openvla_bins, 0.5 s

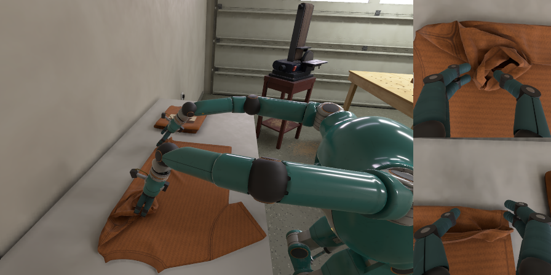R -231 5 1141, -64 58 50, 15 -55 82, 80, tips 0 -49 146, 12 48 147, -12 48 147. L -211 229 748, -43 77 48, 14 -47 87, 40, tips 0 29 145, 12 -28 146, -12 -28 146. Base. Camera 622, 4 -87 -49

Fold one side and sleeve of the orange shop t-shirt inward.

128 130 129 128 128 128 162 128 128 128 128 128 128 128 128 128 128 130 129 128 128 128 73 128 125 128 128 130 128 128 132 128 128 128 128
